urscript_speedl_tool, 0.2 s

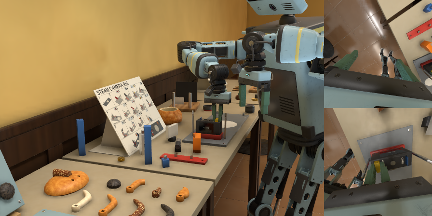R 241 422 1622, 0 100 0, -92 0 39, 14. L 295 274 1202, 0 100 0, -38 0 93, 110. Base. Camera 1376, 0 22 97, 100 2 0

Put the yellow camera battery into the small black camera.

speedl(in_tool([0.001, 0.002, -0.002, 0.00, 0.02, 0.00]), a=5) # right
rq_move(197) # right
speedl(in_tool([0.000, 0.000, 0.000, 0.00, 0.00, 0.00]), a=5) # left
rq_move(0) # left
set_base([0.000, 0.000, 0.00])
